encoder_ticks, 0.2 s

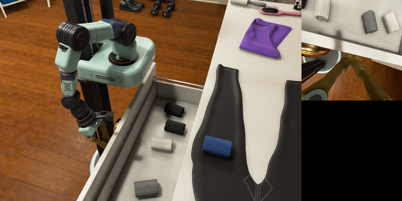R joints 106 60 109 56 30 21, 83 -261 150, 43 0 -90, 0 -100 0, 0. Torso joints 714. Camera 427 -748 932, -23 67 -70, 95 32 -1
3252,2727,3292,2680,2394,2287,0,714

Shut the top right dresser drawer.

3218,2726,3305,2724,2387,2276,0,714
